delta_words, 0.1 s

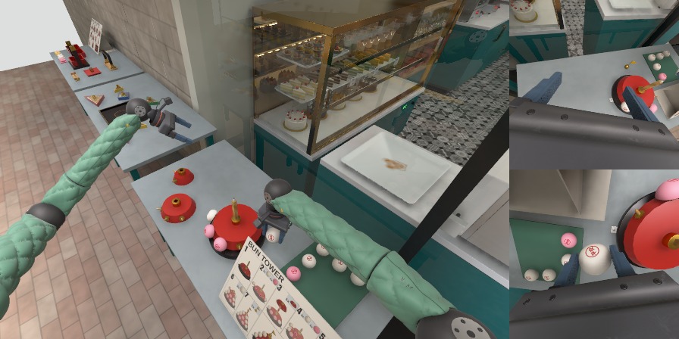R 56 798 493, -5 99 -11, -85 2 53, 55. L -287 625 884, 75 64 18, 23 0 -97, 110. Base. Camera 998, -1 69 72, 100 1 0

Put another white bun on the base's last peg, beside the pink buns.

R left 23 down 4 away 10 ccw 8 tipright 6 close 10 L down 1 B500500500
